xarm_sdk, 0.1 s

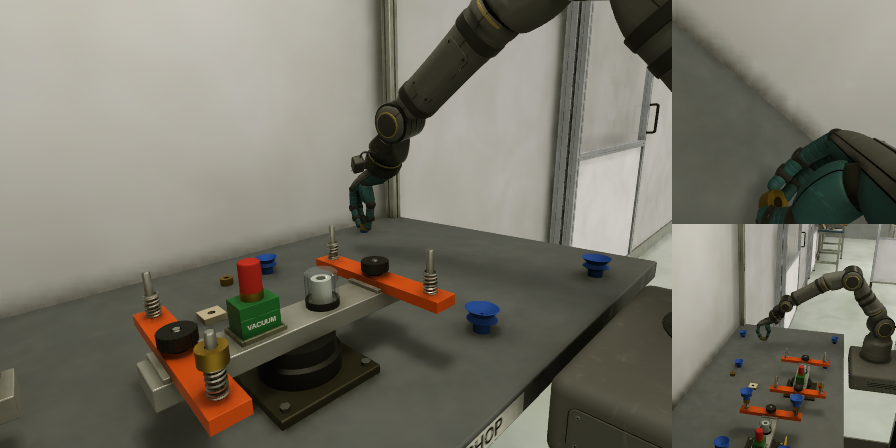R 596 6 70, 0 0 -100, 97 -23 1, 14, tips 13 25 104, 18 50 105, 3 52 105. Base. Camera 58 506 247, 76 -61 -23, -63 -77 -6
arm.set_servo_cartesian([595.7, 6.0, 69.6, 179.7, 0.0, 77.0])
arm.set_gripper_position(145)
arm.move_thumb(12.9, 25.1, 104.4)
arm.move_index(18.0, 50.5, 104.8)
arm.move_middle(3.4, 52.3, 105.1)
base.move(0.0, 0.0, 0.0)

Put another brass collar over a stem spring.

arm.set_servo_cartesian([529.4, 48.4, 90.3, 180.2, 0.2, 70.0])
arm.set_gripper_position(1)
arm.move_thumb(13.8, 33.0, 102.4)
arm.move_index(17.1, 46.3, 103.7)
arm.move_middle(4.0, 48.7, 104.2)
